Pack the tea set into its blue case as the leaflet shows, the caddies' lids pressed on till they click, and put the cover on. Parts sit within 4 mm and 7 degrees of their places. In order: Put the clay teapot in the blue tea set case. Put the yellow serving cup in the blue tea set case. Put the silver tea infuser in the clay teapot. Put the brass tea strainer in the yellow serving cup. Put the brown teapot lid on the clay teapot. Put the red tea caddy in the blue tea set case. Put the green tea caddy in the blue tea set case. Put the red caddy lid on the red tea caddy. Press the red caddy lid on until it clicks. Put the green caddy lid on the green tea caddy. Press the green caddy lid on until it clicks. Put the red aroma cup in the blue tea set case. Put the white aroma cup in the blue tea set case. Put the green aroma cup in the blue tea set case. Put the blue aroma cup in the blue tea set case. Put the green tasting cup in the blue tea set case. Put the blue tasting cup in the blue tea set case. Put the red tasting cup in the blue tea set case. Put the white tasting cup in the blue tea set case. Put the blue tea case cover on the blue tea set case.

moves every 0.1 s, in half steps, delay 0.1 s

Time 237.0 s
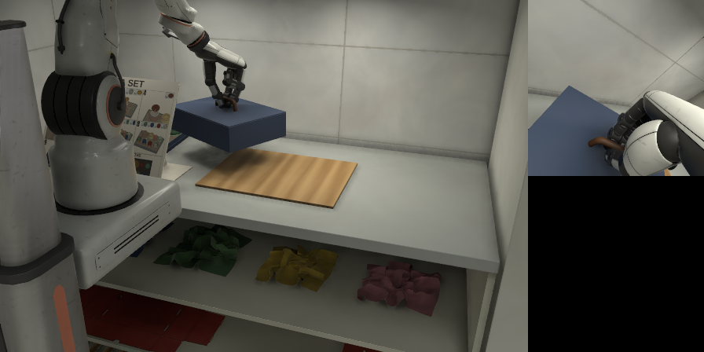C523 R463597621504600502580496560000t522558675i533572677m509571677r486561580l469560572e424479510

R408490552501478502500
R410490552501480502500
R408488552501478502500
R408488552501480504500
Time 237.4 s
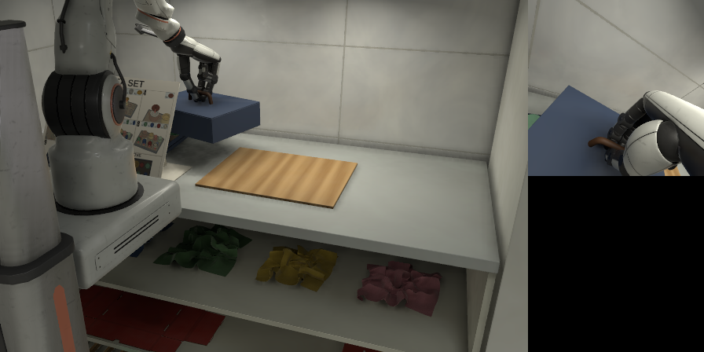C523 R440596635504600502567496574000t522558675i533572677m509571677r486561580l469560572e419481515

R410488552503480503500
R410488552501480502500
R408488552501482502500t499509497i498494498r500501499
R408488552501484502500
